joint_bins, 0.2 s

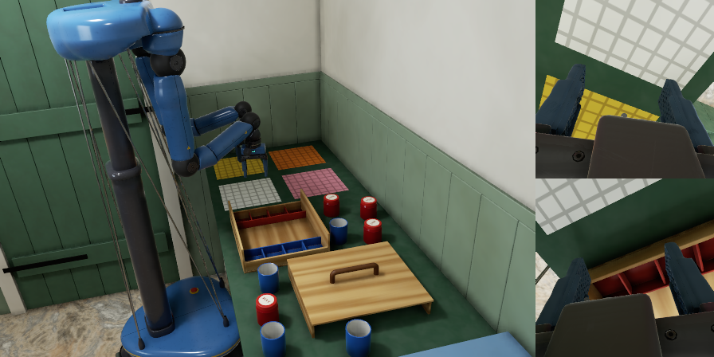R joints -17 -6 115 0 -110 -47, 377 -125 165, 0 0 -100, 90 -44 0, 74. L joints -21 3 103 0 -106 -67, 425 86 151, 0 0 -100, -100 -5 0, 73. Torso joints 819. Base. Camera -207 -1708 955, 34 83 -44, 91 -41 -8

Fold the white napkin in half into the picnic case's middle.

111 131 119 128 135 124 193 132 122 132 128 130 101 198 128 128 128 128
